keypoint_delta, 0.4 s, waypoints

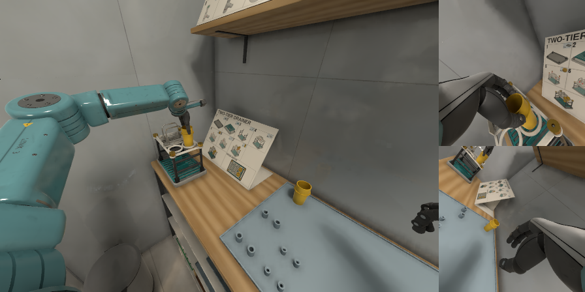R 391 275 140, 16 94 30, -14 -28 95, 36, tips 15 21 124, 24 72 125, 6 72 126. L -148 257 624, 11 97 21, 42 15 -90, 43, tips 15 -17 124, 24 -75 125, 6 -76 126. Base. Head 34 29. Camera 507, 0 49 87, 100 0 0

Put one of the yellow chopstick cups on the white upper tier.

R500500500500499504501501496t500500501i500500501 L500539500494497514506501487t501489499i499505499m500506499
